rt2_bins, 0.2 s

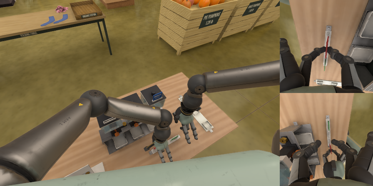R 350 -266 223, -7 -2 -100, -94 -34 8, 28, tips 0 -24 144, 23 102 129, 0 21 146, -23 101 131. L 274 -139 108, -6 -3 -100, 94 35 -7, 0, tips 0 10 144, 23 -100 132, 0 -7 146, -23 -98 133. Base. Camera 128 -12 864, 59 -7 -80, -12 -99 0

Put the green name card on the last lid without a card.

0 115 123 91 128 127 128 199 128 128 128 128 128 128 128 128 128 128 128 128 133 133 167 128 128 128 255 128 126 127 128 131 130 128 130 127 128 132 131 128 128 128
